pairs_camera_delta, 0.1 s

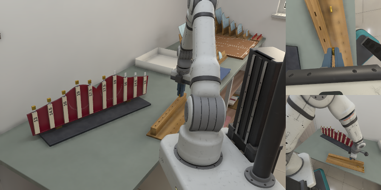R 193 -7 1444, -4 88 47, 80 31 -52, 6. Base. Camera 768, 4 -89 -46

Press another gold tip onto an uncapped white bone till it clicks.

position x=-46 y=-22 z=-18 rotation rx=-0.6 ry=+1.2 rz=+0.7 grip=-6 | base forward=+0 left=+0 turn_left=+0.0
